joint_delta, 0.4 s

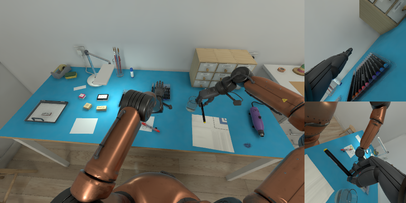R joints 54 56 68 87 145 -65 103, 503 -217 936, 7 2 -100, 0 100 2, 6, tips 12 28 105, 19 46 105, 5 47 105, -8 36 46. L joints -22 82 -19 73 23 -42 -12, 709 -3 782, 58 -3 -82, -82 2 -58, 25, tips 46 -87 63, 22 -121 81, 4 -128 86, -14 -121 82. Torso joints 73. Camera 58 6 1459, 65 5 -76, 8 -100 0

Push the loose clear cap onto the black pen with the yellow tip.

R471499482463500460534494t502511497i500495498m501496498r500500500 L500500500500499499501500t500500500i500501501m500500500r500500501
